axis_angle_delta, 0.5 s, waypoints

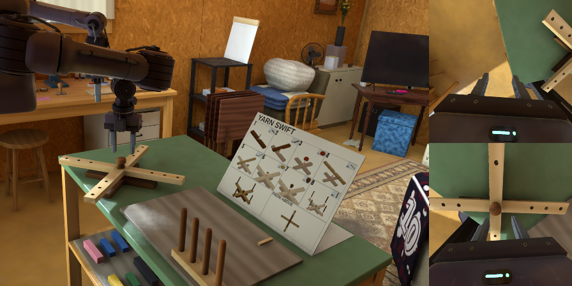R 409 28 127, 1 0 -100, 78 -62 1, 49. L 448 388 205, 0 0 -100, -30 -95 0, 52. Base. Camera -63 -1128 647, 55 76 -36, 83 -56 9

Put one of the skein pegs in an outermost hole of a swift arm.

right position: 2.6 -18.9 0.8; rotation: -0.17 0.33 0.93 1.0; gripper: 3.6
left position: 0.0 -0.1 0.0
base: 0.0 0.0 0.0
